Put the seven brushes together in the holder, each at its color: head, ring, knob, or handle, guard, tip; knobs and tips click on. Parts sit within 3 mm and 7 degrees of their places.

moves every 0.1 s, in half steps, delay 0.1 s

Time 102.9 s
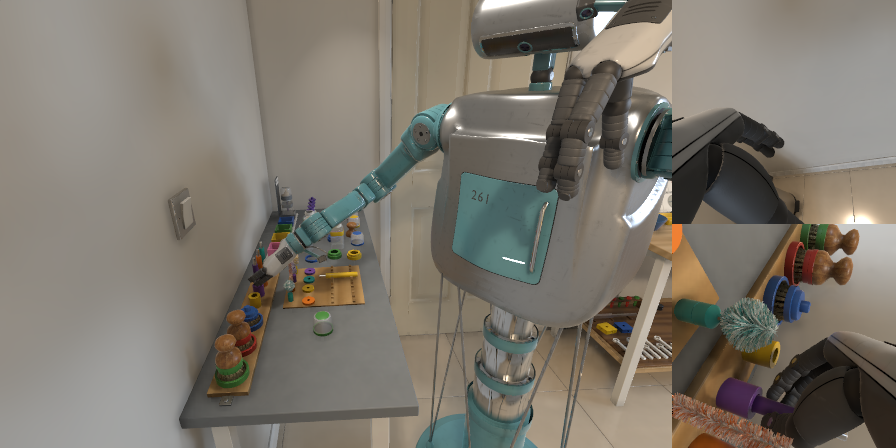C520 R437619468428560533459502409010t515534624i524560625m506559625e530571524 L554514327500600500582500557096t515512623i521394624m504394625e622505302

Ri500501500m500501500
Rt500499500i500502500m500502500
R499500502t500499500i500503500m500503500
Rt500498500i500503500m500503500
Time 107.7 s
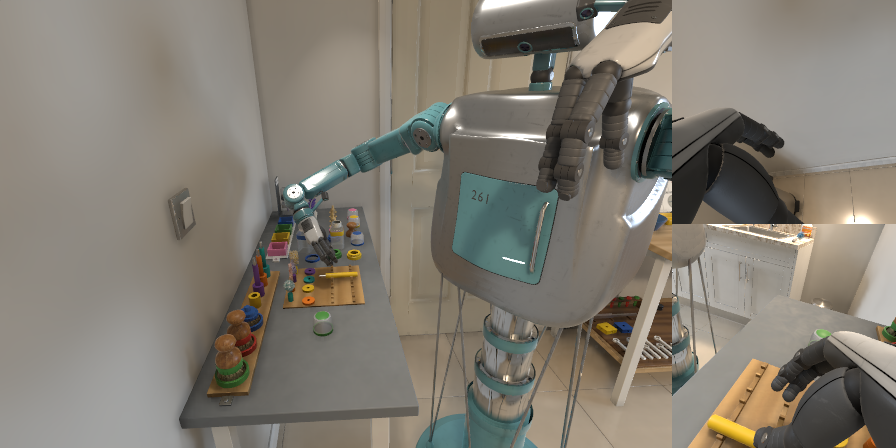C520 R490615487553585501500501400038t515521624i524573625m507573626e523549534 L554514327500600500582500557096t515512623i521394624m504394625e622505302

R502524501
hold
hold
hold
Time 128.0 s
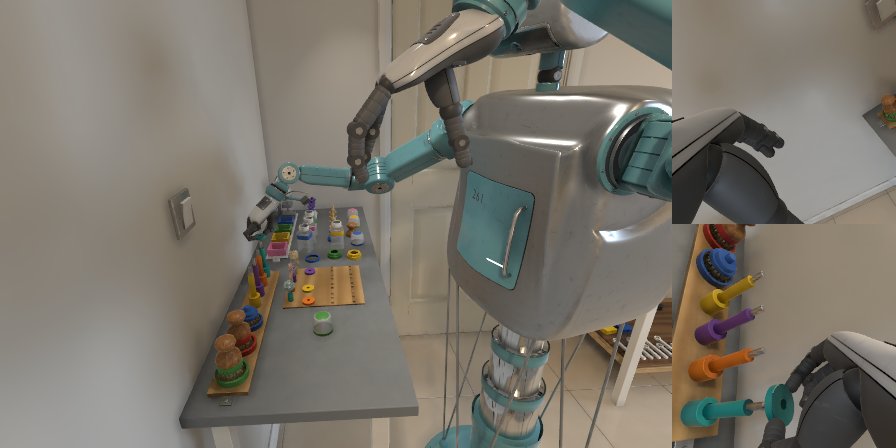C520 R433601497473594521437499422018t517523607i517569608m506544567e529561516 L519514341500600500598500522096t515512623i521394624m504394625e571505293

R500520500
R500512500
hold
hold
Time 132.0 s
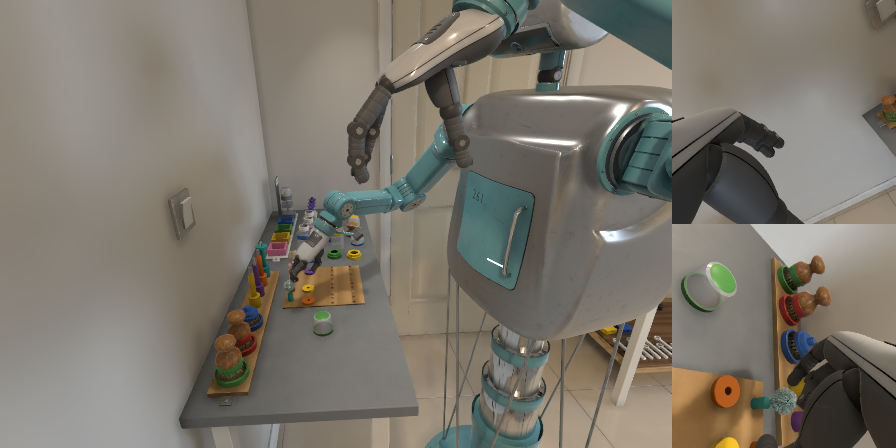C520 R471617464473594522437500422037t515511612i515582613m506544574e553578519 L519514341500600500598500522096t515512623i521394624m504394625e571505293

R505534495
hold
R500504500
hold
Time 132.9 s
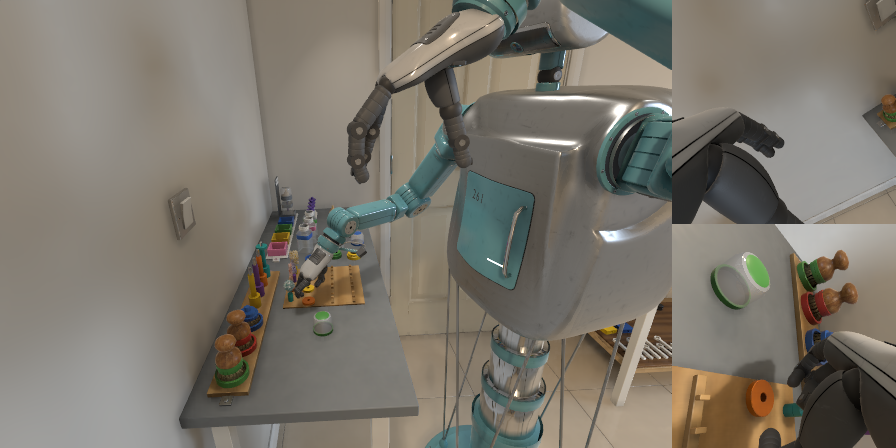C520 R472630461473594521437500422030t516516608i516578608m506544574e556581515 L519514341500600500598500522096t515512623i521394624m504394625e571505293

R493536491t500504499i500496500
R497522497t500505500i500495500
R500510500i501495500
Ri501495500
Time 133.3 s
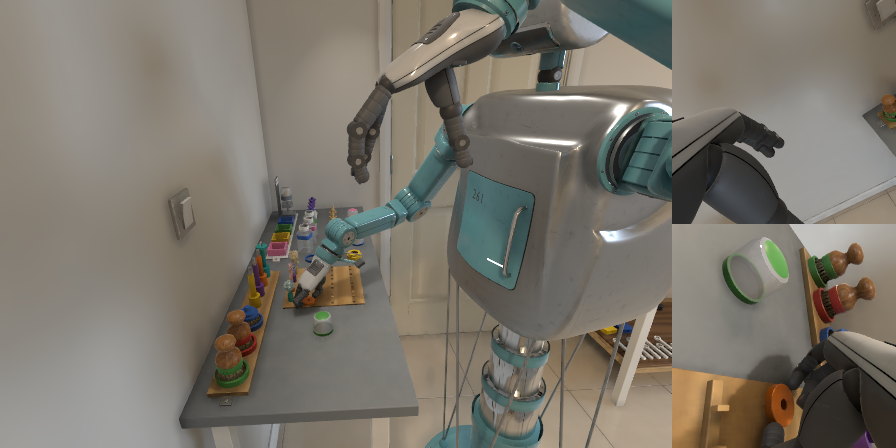C520 R471636459473594521437500422023t516520607i517573607m506544574e555584511 L519514341500600500598500522096t515512623i521394624m504394625e571505293

Rt501502499i501495500
Ri501495500
R503506503t500499500i500499500
Rt499501499i500497499m500500498
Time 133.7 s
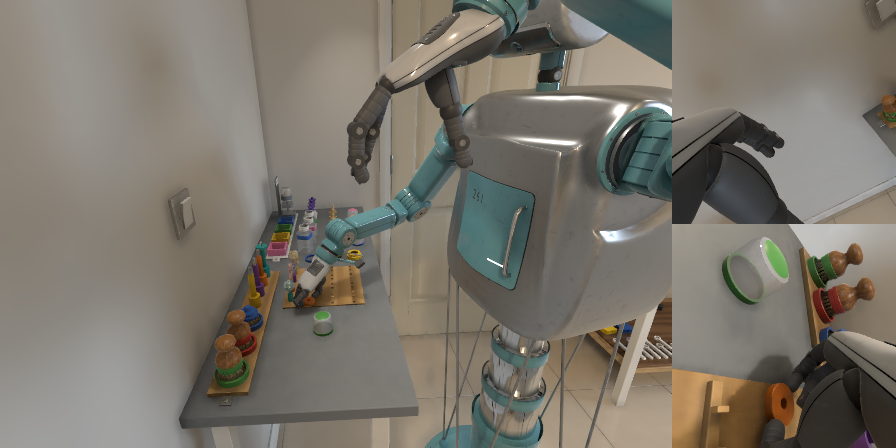C520 R471636459473594521437499422020t517522606i517570607m506544574e555584511 L519514341500600500598500522096t515512623i521394624m504394625e571505293

Rt500504499i501495499m500500497
Rt500505499i501495499
Rt501506499i501494499m500500497
Ri501494499m500500497
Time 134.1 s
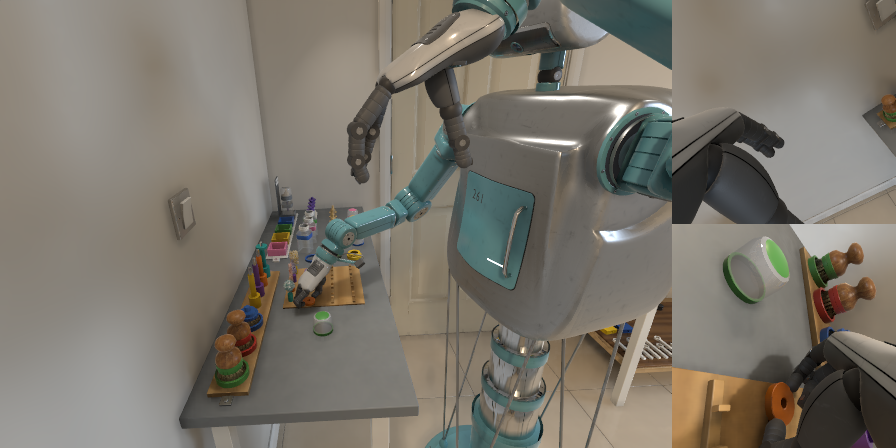C520 R471636459473594521437499422019t516523606i517569607m506544571e555584511 L519514341500600500598500522096t515512623i521394624m504394625e571505293

Rt501506499i501493499m500500497
R502502501t501504499i501495499m500500497
R502496501t500503499m500500497
R502482501t500502499i500496499m500500497
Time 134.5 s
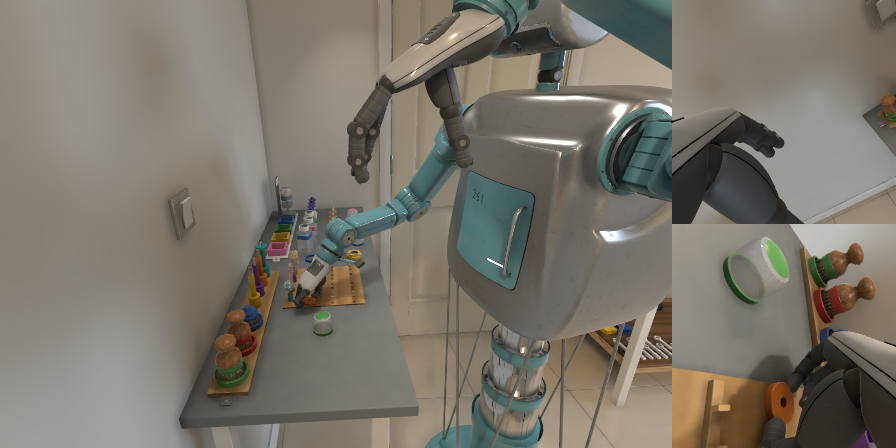C520 R471636459474594521437500422018t517523606i517569607m507544567e555584511 L519514341500600500598500522096t515512623i521394624m504394625e571505293

R504462501m500500497
R503438503t500501499i500497499m500501498e498490513
R500416506m500501500
R484406515500502500500m500500501
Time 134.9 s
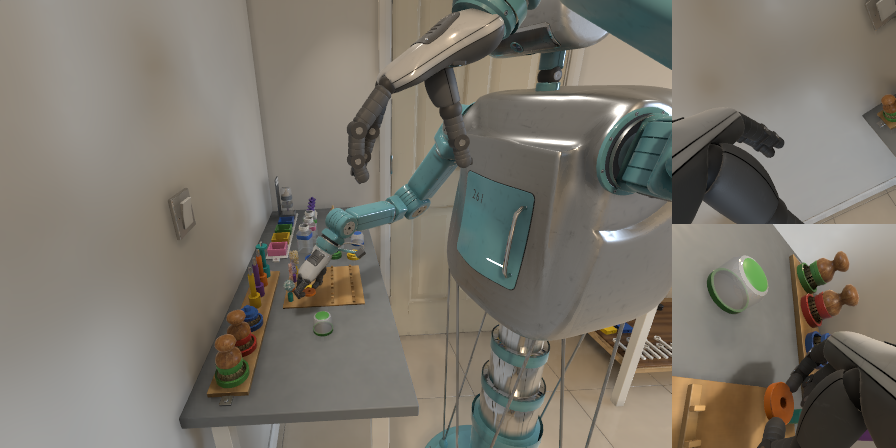C520 R472629460474594521437500422018t517523606i517569607m507544564e555582513 L519514341500600500598500522096t515512623i521394624m504394625e571505293

R460412528500504500500m500499502
R436428539500504500500
R422446547500504500500m500500502
R415458551500506500500t499500500i500497500
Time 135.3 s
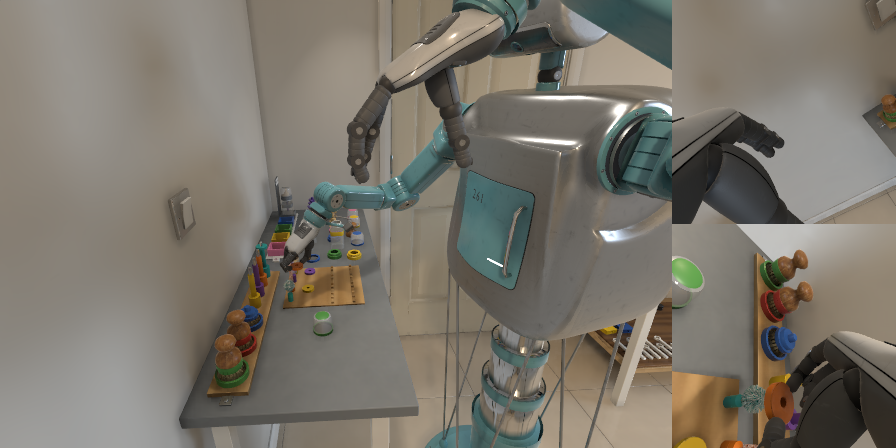C520 R462610466474594522435500424018t517523606i517569607m507544566e547576517 L519514341500600500598500522096t515512623i521394624m504394625e571505293

R411464553500506500500
R412466550500506500500
R414466550
R427470544501504502500
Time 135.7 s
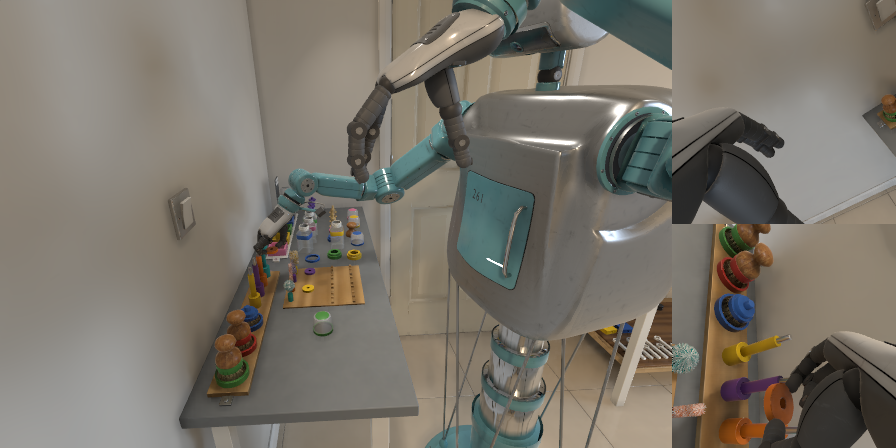C520 R444602477476594523432500426019t516523607i517569608m506544567e536569514 L519514341500600500598500522096t515512623i521394624m504394625e571505293

R447478532501504502500
R468488520
hold
hold
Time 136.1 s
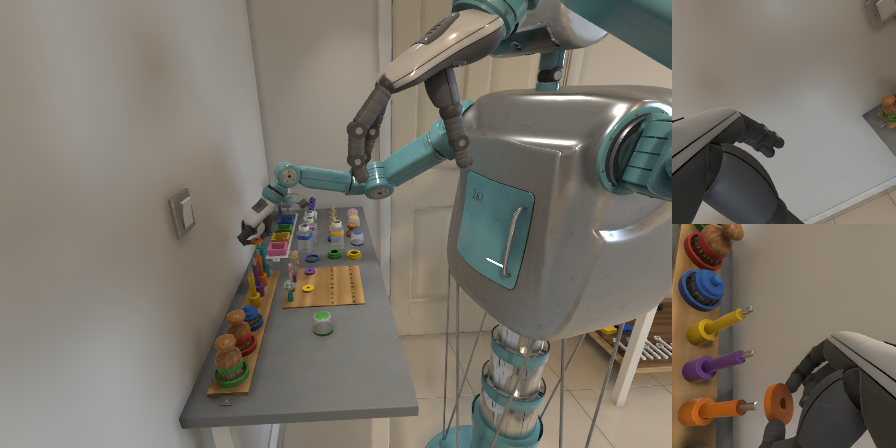C520 R434598483476594523431500428019t516523607i517569608m506544567e528564511 L518514341500600500598500522096t515512623i521394624m504394625e571505293

hold
R500510500498502501500
R499520498496502501500
R499526498
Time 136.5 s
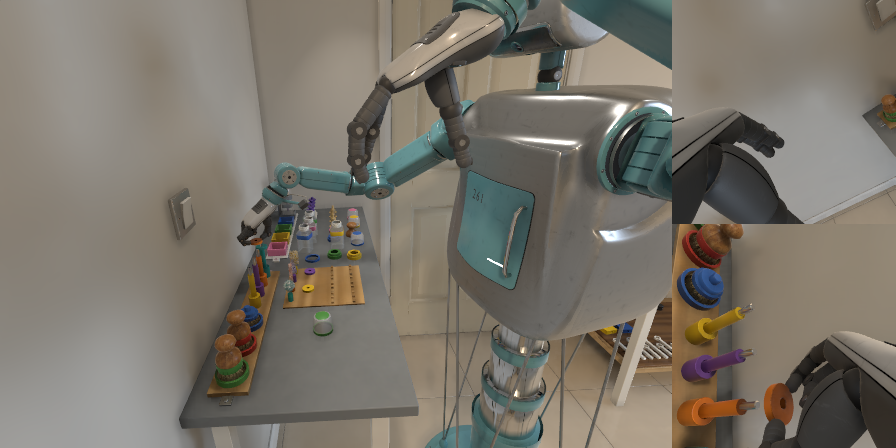C520 R434599483475594523430499428019t516523607i517569608m506544567e528564511 L519514341500600500598500522096t515512623i521394624m504394625e571505293

R502526499
R502524499
R500520500
hold
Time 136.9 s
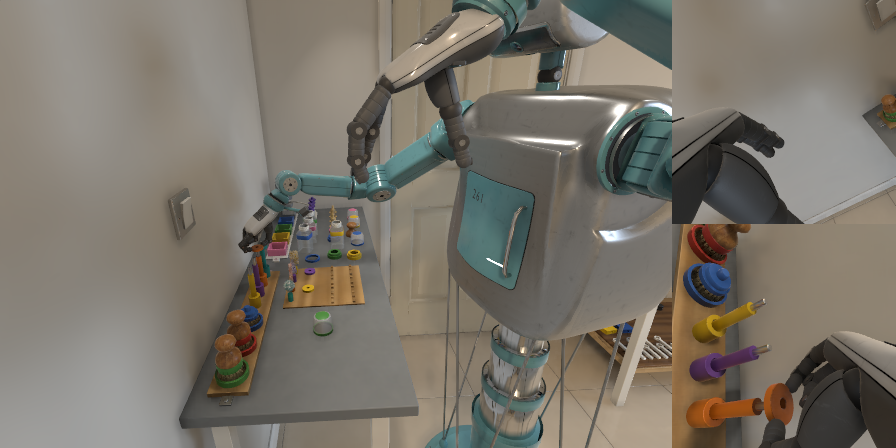C520 R434604483475594522430498428019t516523607i517569608m506544567e529566510 L519514341500600500598500522096t515512623i521394624m504394625e571505293

R500504500
hold
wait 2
R500508500
R500518500
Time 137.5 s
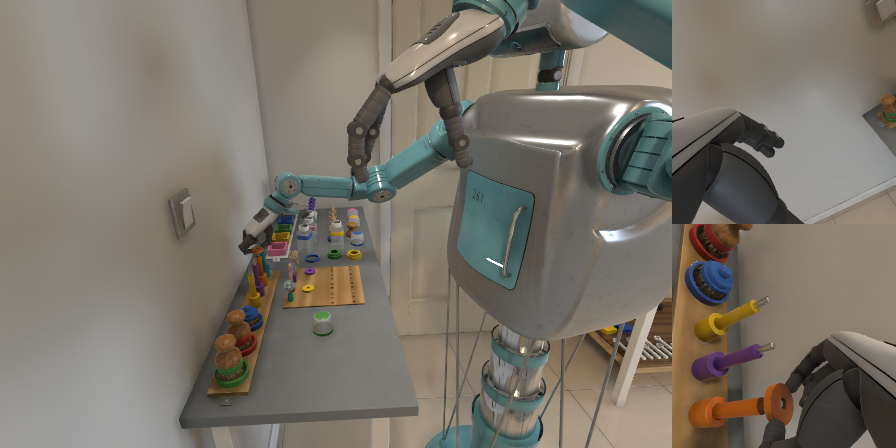C520 R434605483475594522430498428019t516523607i517569608m506544567e529566510 L519514341500600500598500522096t515512623i521394624m504394625e571505293

R499522498
R500518500
R500510500
hold
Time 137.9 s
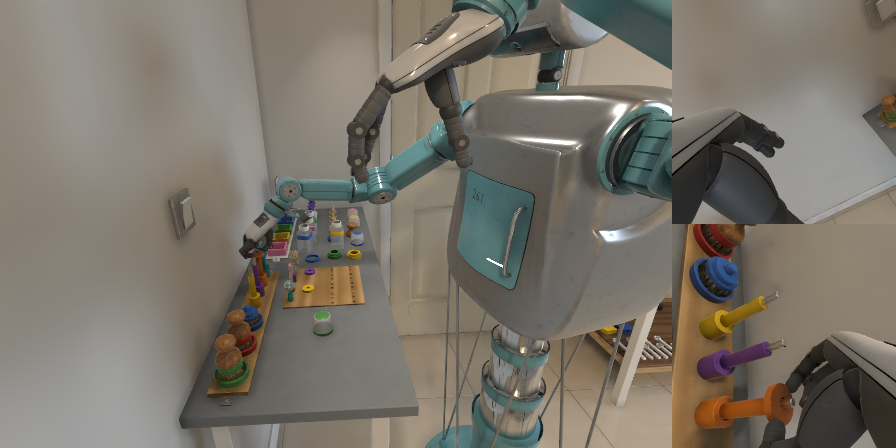C520 R434609483475594522430498428019t516523607i517569608m506544567e529567509 L518514341500600500598500522096t515512623i521394624m504394625e571505293

R500500500
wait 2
Ri500498499
R500500500500498500500t501500500i500499500
Rt500499500i500501500
Rt500498500i500502500
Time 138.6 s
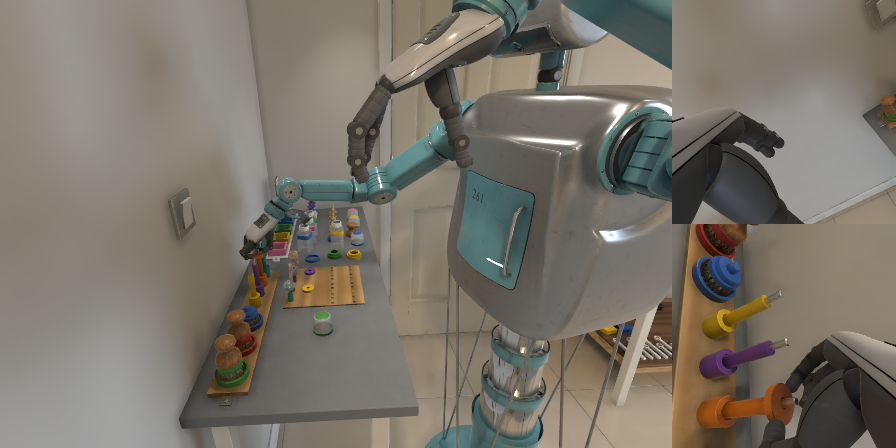C520 R434609483475594522431498428020t517522607i517569608m506544567e529567509 L519514341500600500598500522096t515512623i521394624m504394625e571505293

Rt499497500i500503500
Rt499496500i499503500
Rt499496500i499505500m500500501
Rt500499500m500499504
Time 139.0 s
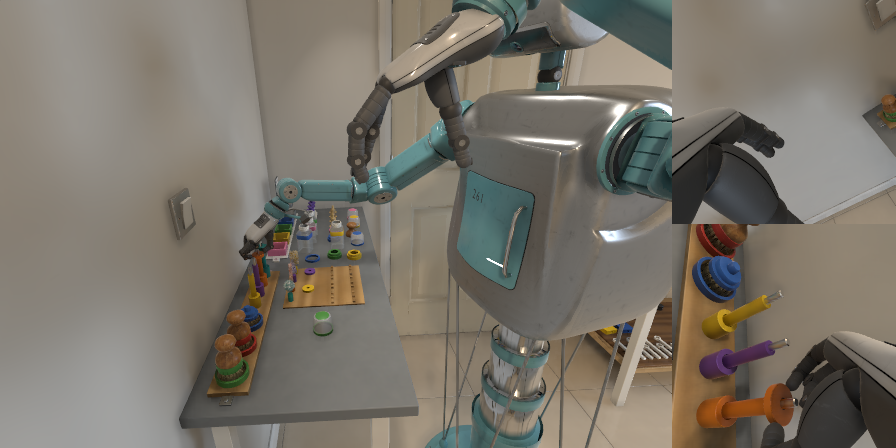C520 R434609483475594522431498428025t516519607i516573608m506544567e529567509 L519514341500600500598500522096t515512623i521394624m504394625e571505293

R500488500t500497501i499505500m500499505
R500466500t499494505i499507505m500500505
R510454505500494500500
R528454517500484500500m500500502
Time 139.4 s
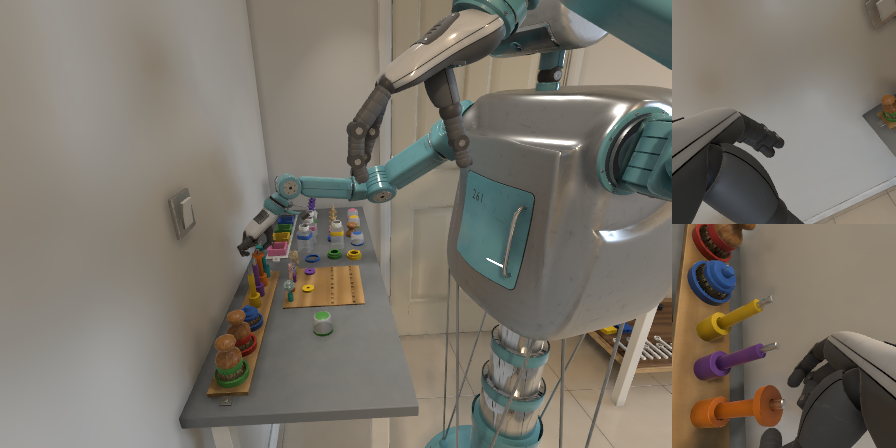C520 R434605483475594522431498427033t515514610i515580611m506543573e529566510 L518514341500600500598500522096t515512623i521394624m504394625e571505293

R543474527500474500500
R555504532500466500500t500500501
R560524535500462500500
R560530537500462500500
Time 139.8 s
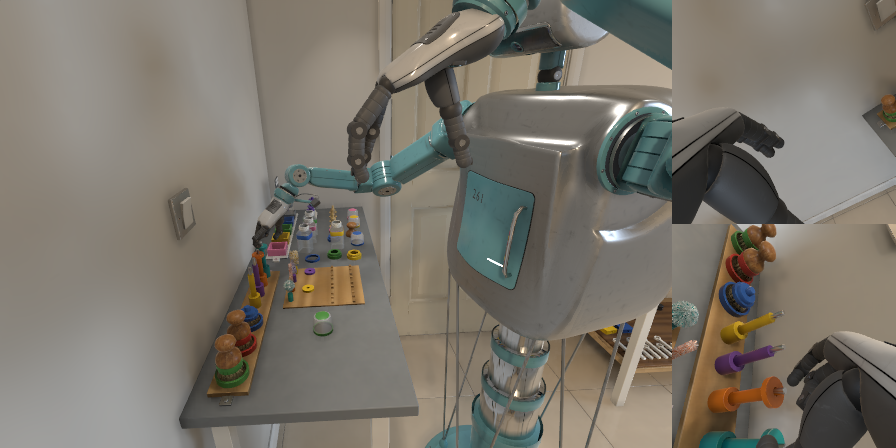C520 R443602488470594517447498415036t515511612i515582613m506543574e535565519 L519514341500600500598500522096t515512623i521394624m504394625e571505293

R560528537500462500500
R560528537502462499500
R561530539502462499500
R561532539501462498500
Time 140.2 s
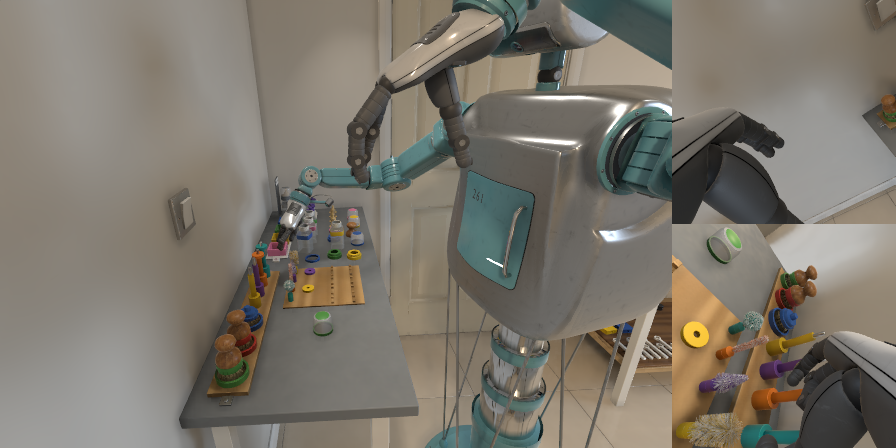C520 R456608496466594508473499404036t515512612i515582613m506543574e544564527 L519514341500600500598500522096t515512623i521394624m504394625e571505293

R556542536499464498500
R552558531500466500500
R540564524502474499500
R520556513502486499500
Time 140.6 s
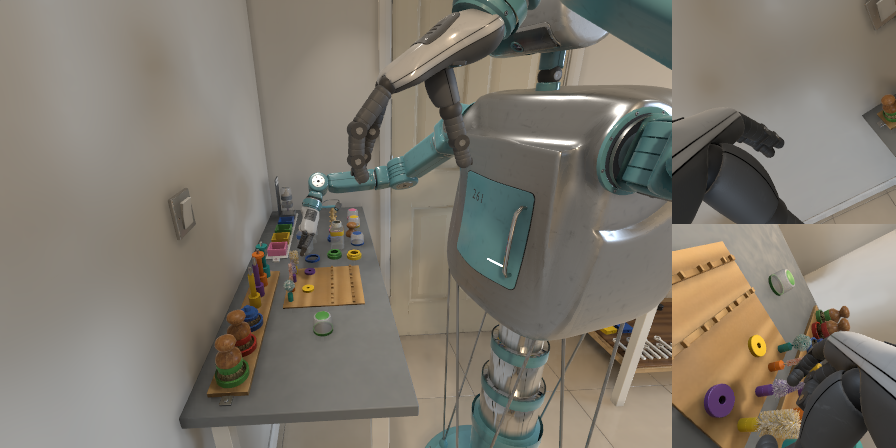C520 R468618503466594500498499400036t515512612i515582613m506543574e550564531 L519514341500600500598500522096t515512623i521394624m504394625e571505293

R507538504
R502518499
R500504500
hold
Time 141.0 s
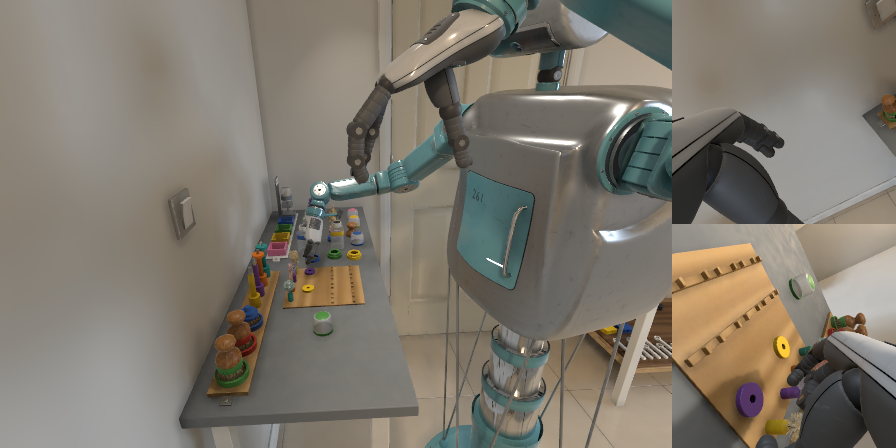C520 R469625504466594499502500400036t515512612i515582613m506543574e551566530 L518514341500600500598500522096t515512623i521394624m504394625e571505293

hold
R499522496t501503496i501497496
R500542492t501505494i501495494
R500552485i501495495
R498548484t501504497i501496498
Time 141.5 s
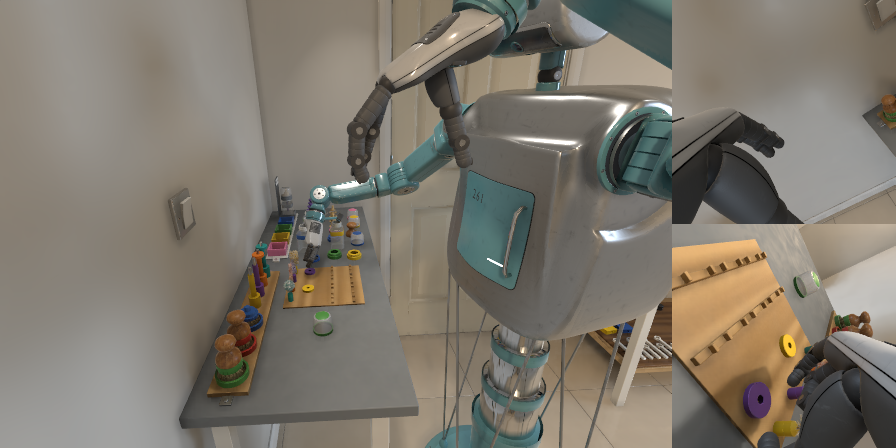C520 R469629503466594499502500400032t515514609i516579610m506543574e550568528 L519514341500600500598500522096t515512623i521394624m504394625e571505293

R499536490t501505499i500496500
R501522496t501505500i500495500
R500510500t500505500i500495500
Rt500503500i500495500
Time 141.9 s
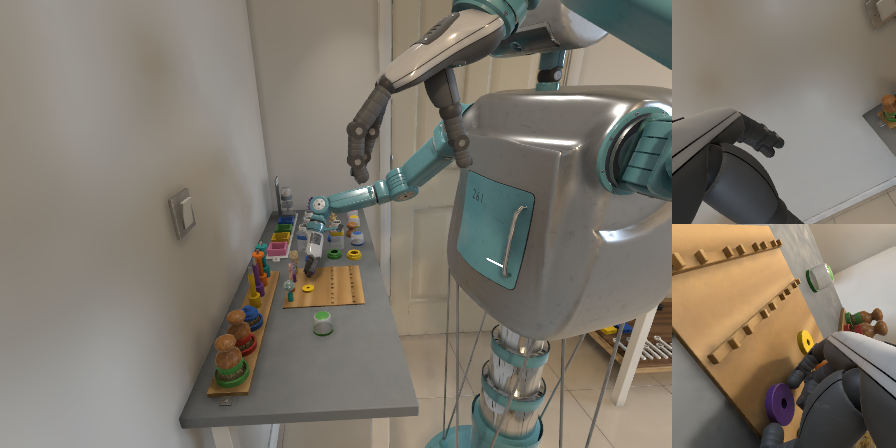C520 R469636501466594499502499400024t516520606i516574607m506543574e549571524 L519514341500600500598500522096t515512623i521394624m504394625e571505293

R501506502
Ri501495501
Rt500498500i500499500
Rt500501499i500498499m500500498
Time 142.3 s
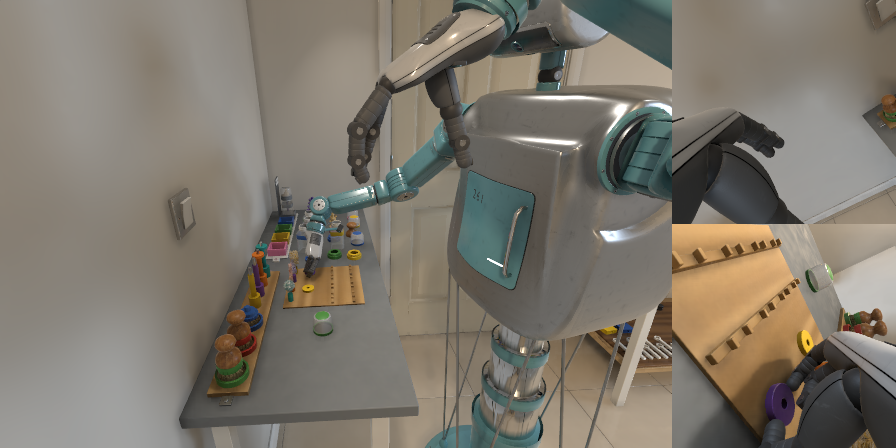C520 R469636500466594499502499400020t516522607i517570607m506543574e549571524 L519514341500600500598500522096t515512623i521394624m504394625e571505293

Rt501504499i501496499m500500497
Ri501495499m500500497
Rt501506499i501494499m500500497
Ri501494499m500500497
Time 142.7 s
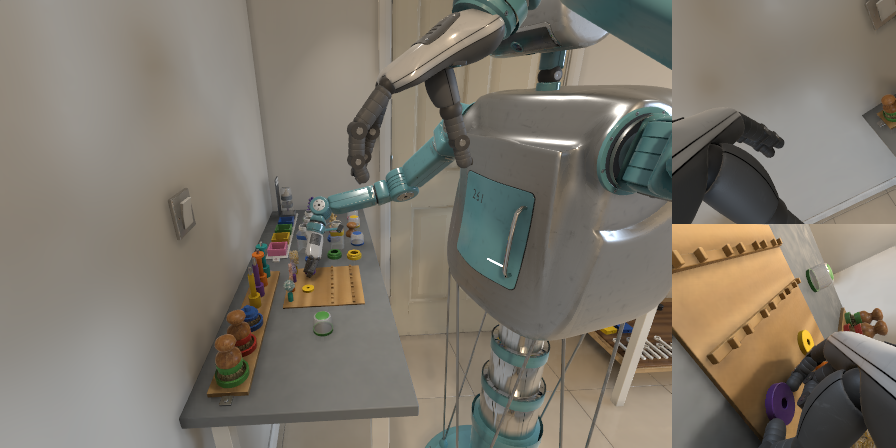C520 R469636501466594499502499400019t516523606i517569606m506543571e549571524 L519514341500600500598500522096t515512623i521394624m504394625e571505293

Rt501506499m500500497
R501502502t501504500i501495500m500500497
R501496502t501503499i500496500m500500497
R502482501t501502499i500497500m500500497
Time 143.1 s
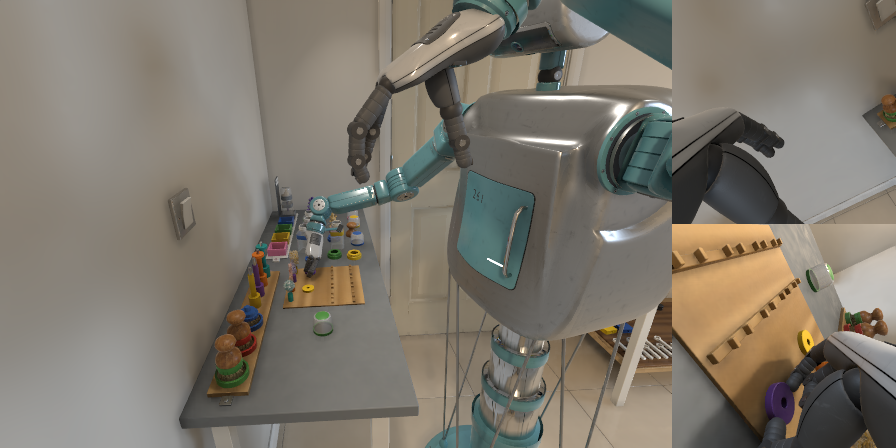C520 R469636501466594499502500400018t516523606i517569607m507543568e549571524 L519514341500600500598500522096t515512623i521394624m504394625e571505293

R502464501t500502499
R506440498t500501499m500501498
R507418496500502500500m500501500
R504406486500510500500
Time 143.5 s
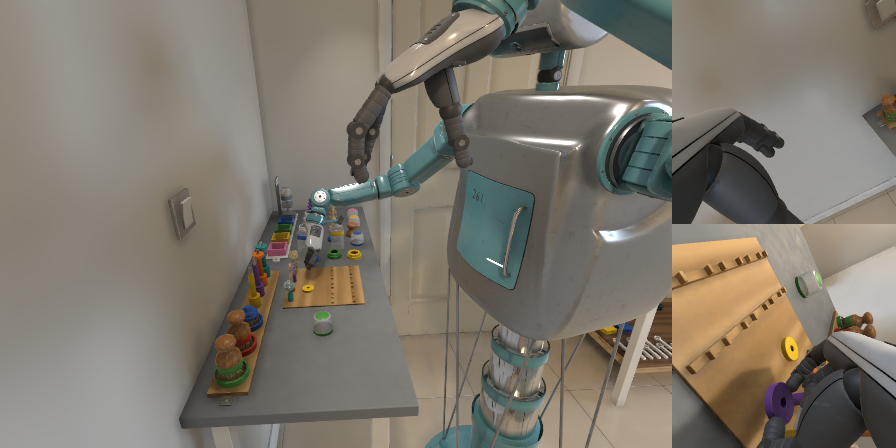C520 R470627501466594499501500400018t517524606i517570608m507544565e551569527 L518514341500600500598500522096t515512623i521394624m504394625e571505293

R500408471500522500500m500500502
R496424457500530500500t499500500i500497499
R490444451498534501500m500500502
R477460448498536501500
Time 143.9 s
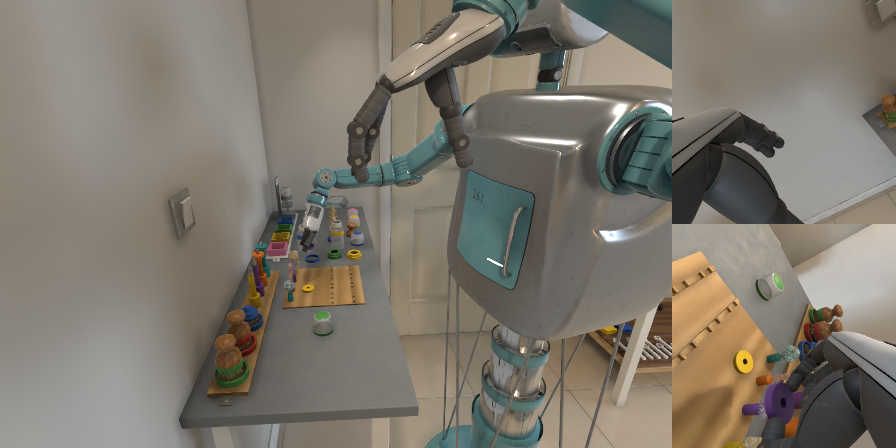C520 R470609494466594506485501401019t517523606i517570608m507544566e554563534 L519514341500600500598500522096t515512623i521394624m504394625e571505293

R462466448498536501500
R447466446498536501500
R433466446498538501500
R421468448500536500500
